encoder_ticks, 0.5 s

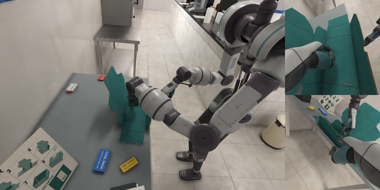R joints -13 14 -15 132 9 -67 -3, 380 -87 808, 5 3 -100, 91 41 6, 0, tips 45 96 118, 38 175 123, 8 50 80. L joints 44 24 -49 92 49 -81 -22, 609 38 819, -13 27 -95, -37 88 30, 0, tips 44 -96 117, 39 -139 150, 8 -50 80. Torso joints 559. Base. Camera 605 800 1575, -4 -78 -63, -100 -1 8
1904,2203,1872,3550,2149,1283,2018,0,45,96,118,38,175,123,8,50,80,2552,2321,1496,3094,2609,1122,1799,0,44,-96,117,39,-139,150,8,-50,80,559,0,0,2048

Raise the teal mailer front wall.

2113,2203,1839,3496,2194,985,2074,0,45,95,118,35,181,114,8,49,80,2569,2303,1466,3064,2575,1088,1818,0,44,-96,117,40,-148,145,8,-50,80,558,0,0,2048
